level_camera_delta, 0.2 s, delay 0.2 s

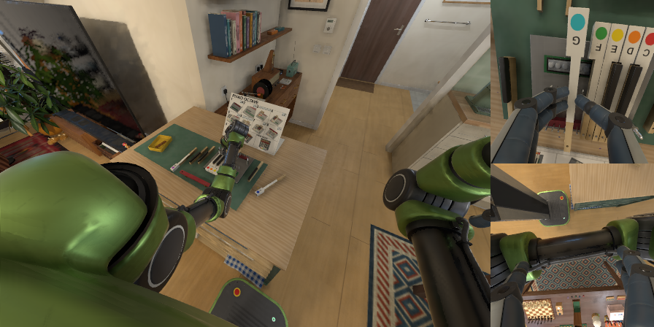R 297 216 21, 0 100 0, 50 0 87, 126, tips 0 -75 146, 12 74 147, -12 74 147. L -83 687 648, 5 100 -3, -88 6 46, 7, tips 0 12 145, 12 -12 146, -12 -12 146. Base. Head 30 48. Camera 1663, 0 75 67, 100 0 0

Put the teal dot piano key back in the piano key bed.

R500500500 L497502502499500496493t500488495i500510496m500510496 B500500500
